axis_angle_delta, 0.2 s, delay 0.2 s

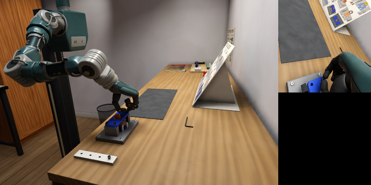R 566 -347 54, 0 0 -100, 70 72 0, 0, tips 18 36 106, 19 54 108, 6 44 69, -10 41 62, -21 41 55. Base. Camera 832 -896 318, -35 89 -30, 94 35 -6

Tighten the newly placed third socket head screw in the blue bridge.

position: 0.0 0.0 -0.1; gripper: 0.4; thumb: 0.1 -0.3 -0.1; index: 0.0 0.5 -0.1; middle: 0.0 0.0 -0.1; ring: 0.0 0.0 0.0; little: 0.0 0.0 0.0
base: 0.0 0.0 0.0
